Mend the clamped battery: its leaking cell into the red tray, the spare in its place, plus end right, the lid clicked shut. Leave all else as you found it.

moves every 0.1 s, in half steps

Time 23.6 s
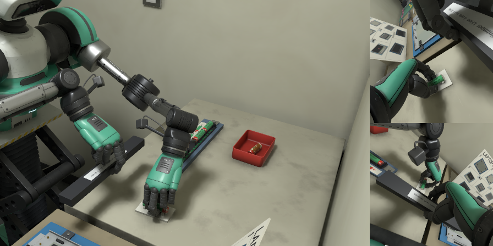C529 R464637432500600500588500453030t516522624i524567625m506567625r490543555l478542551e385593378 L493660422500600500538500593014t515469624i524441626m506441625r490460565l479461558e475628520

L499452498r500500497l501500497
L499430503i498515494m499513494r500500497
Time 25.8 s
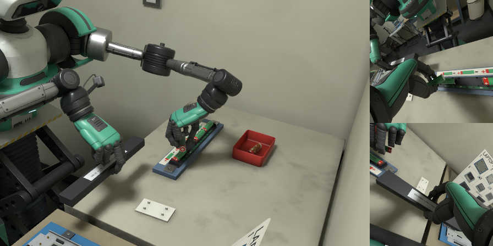C529 R464637432500600500588500453030t516522624i524567625m506567625r490543555l478542551e385593378 L509644471500600500600500498013t515469624i525442625m506441625r490458556l478458551e488604535

L517500556500538500500e508448525
L516498554500538500500e507446521
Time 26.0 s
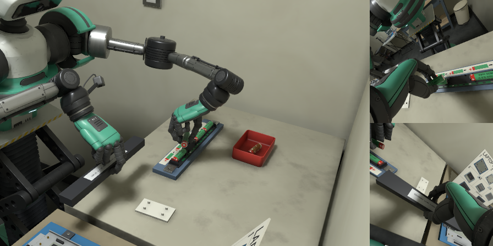C529 R464637432500600500588500453030t516522624i524567625m506567625r490543555l478542551e385593378 L511644477500600499599500484013t515469624i525442625m506441625r490458556l478458551e489598538

L515498550500538500500e504450516
L513500547500536500500e502458514
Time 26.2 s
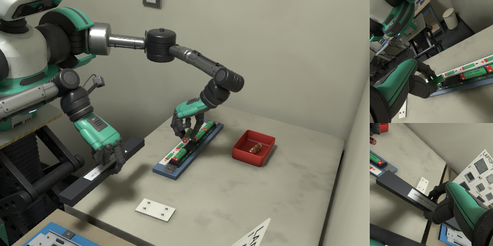C529 R464637432500600500588501453030t516522624i524567625m506567625r490543555l478542551e385593378 L513644483500600500595500470013t515469624i525442625m506441625r490458556l478458551e489593540

L512506538500530500500e500474511
Rt502529491 L509514531500522500500e500488511
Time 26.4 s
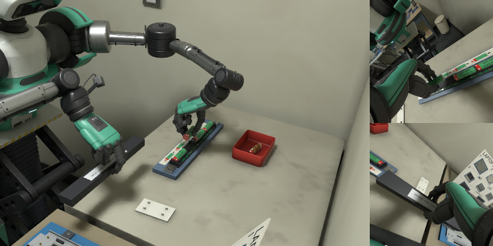C529 R464637432500600500588500453030t516522624i524567625m506567625r490543555l478542551e385593378 L514644487500600499591500459013t515469624i525442625m506441625r490458556l478458551e489590542

L506522519502512499500
L503526512
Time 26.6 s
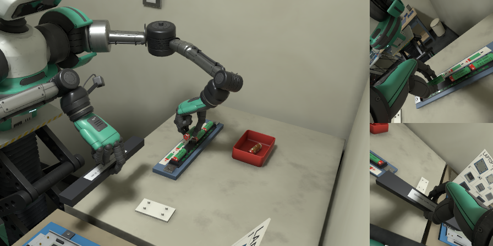C529 R464637432500600500588500453030t515522624i524567625m506567625r490543555l478542551e385593378 L515646490500600500589500454013t515469624i525442625m506441625r490458556l478458551e489589542

L502518504
hold
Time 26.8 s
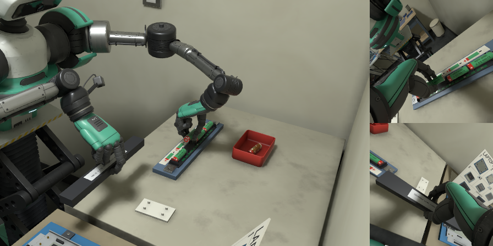C529 R464637432500600500588500453030t515522624i524567625m506567625r490543555l478542551e385593378 L515649490500600500589500454013t515469624i525442625m506441625r490458556l478458551e490591543

hold
hold
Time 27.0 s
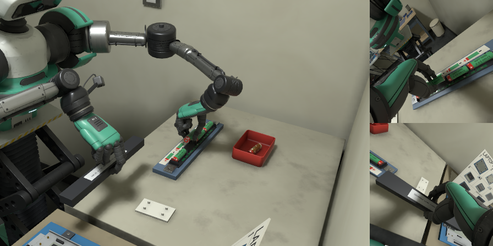C529 R464637432500600500588500453030t515522624i524567625m506567625r490543555l478542551e385593378 L515649490500600500589500454013t515469624i525442625m506441625r490458556l478458551e490591542

L498506501i496516493r500499500
L498514501500498500500
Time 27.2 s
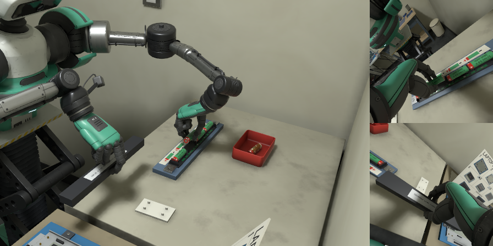C529 R464637432500600500588500453030t515522624i524567625m506567625r490543555l478542551e385593378 L515650490500600500589500454013t515469624i524442625m506441625r490458556l478458551e490591543

L498520501
L498520501500496500500
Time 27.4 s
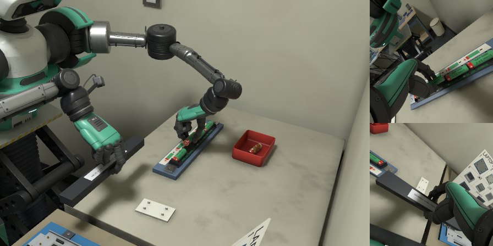C529 R464637432500600500588500453030t515522624i524567625m506567625r490543555l478542551e385593378 L515652490500600500589500455013t515469624i524442625m506441625r490457556l478458551e490592543

L497520499
L500518500
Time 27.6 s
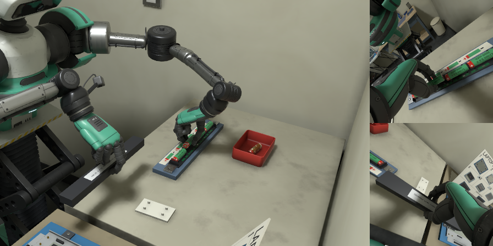C529 R464637432500600500588500453030t515522624i524567625m506567625r490543555l478542551e385593378 L515654490500600500590500456013t515469624i524442625m506441625r490457556l478458551e490593543

L500518500
L500518500
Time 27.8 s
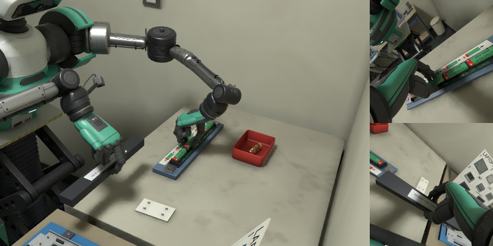C529 R464637432500600500588500453030t515522624i524567625m506567625r490543555l478542551e385593378 L515656490500600500590500456012t515469624i524442625m506441625r490457556l478458551e490594542

L498518501
L498518501
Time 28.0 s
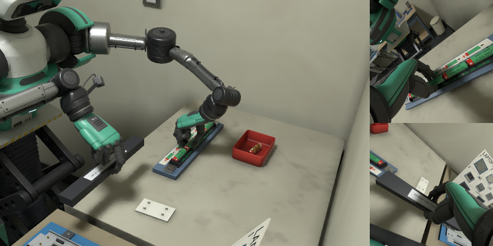C529 R464637432500600500588500453030t515522624i524567625m506567625r490543555l478542551e385593378 L515657490500600500590500456012t515469624i524442625m506442625r490457556l478458551e490595542

hold
hold
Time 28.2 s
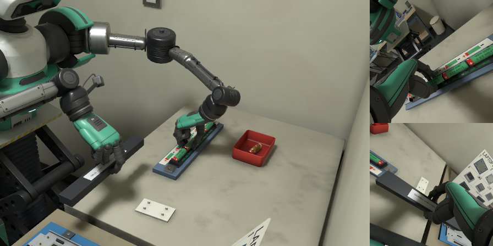C529 R463637432500600500588500453030t515522624i524567625m506567625r490543555l478542551e385593378 L515657490501600500590499456012t515469624i524442625m506442625r490457556l478458551e490595542

hold
L500506500t502479493i498511496m500509496
L500498500t501493498i499504499m500503499
L503488501501502502500t500501500i500499500m500499500
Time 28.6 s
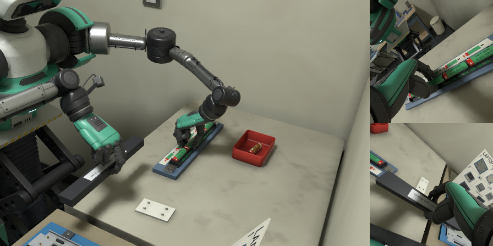C529 R464637432500600500588500453030t515522624i524567625m506567625r490543555l478542551e385593378 L515657490501600500590500456013t515470624i524442625m506441625r490457556l478458551e490595542

L505478502501504502500t500501500i500499500
L507470501500504500500t500501500i500499500m500499500
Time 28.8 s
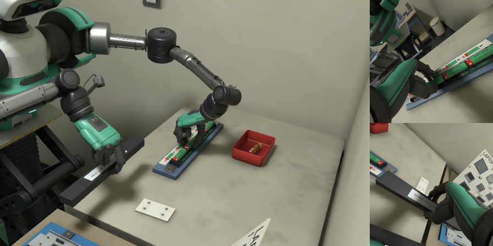C529 R464637432499600500588501453030t515522624i524567625m506567625r490543555l478542551e385593378 L515656490500600500590500455016t515471625i524440626m506440626r490457556l478458551e490594542

L505472502t500503500i500499499m500499499e501480497
L503484501500502500500i500496500m500496500r500501502l500501502e499486498
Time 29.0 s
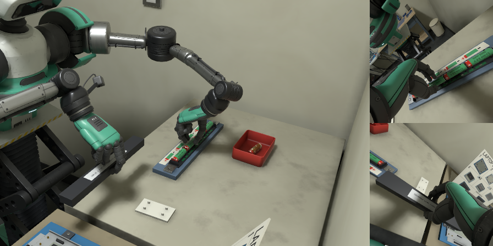C529 R464637432500600500588500453030t515522624i524567625m506567625r490543555l478542551e385593378 L516653490500600500589500454016t515471624i524440625m506440625r490457556l478458551e490592542

Lt500501500i500496500m500496500r500503504l500501503
L500498500t500499500i500497500r500502506l501503504
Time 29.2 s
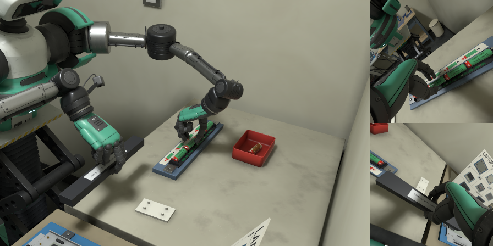C529 R464636432500600500588500453030t515522624i524567625m506567625r490543555l478542551e385593378 L516651490500600500589500454021t515473624i524437625m506436625r490459558l478459553e490592542

Lr500501504l501501505
Li500499500
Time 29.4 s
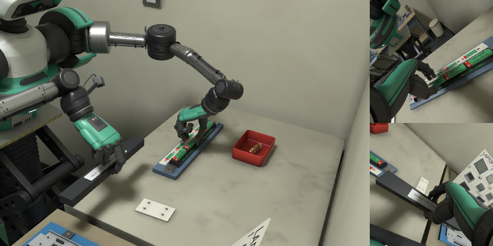C529 R464637432500600500588500453030t515522624i524567625m506567625r490543555l478542551e385593378 L516652490500600500589500454022t515472624i524436625m506436625r490460562l479461556e490592542

Lt500499500r500500502l500500503
Lt500494500i500504500m500505500r500500504l500500503
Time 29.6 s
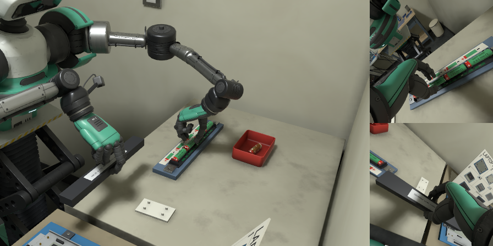C529 R464637432500600500588500453030t515522624i524567625m506567625r490543555l478542551e385593378 L516652490500600500589500454021t515472624i524436625m506435625r490460563l479461558e490592542

hold
Lt500495500i500504500m500505500
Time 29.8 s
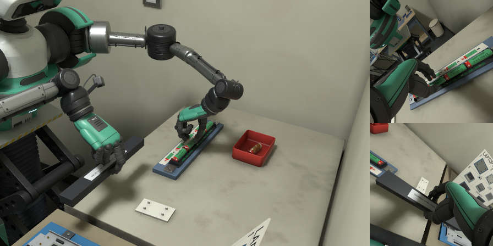C529 R464637432500600500588500453030t515522624i524567625m506567625r490543555l478542551e385593378 L516652490500600500589500454014t515468625i524439625m506439625r490460566l478461559e490592542

L500500500t500495500i500504500m500505500
Lt500495500i500504500m500505500
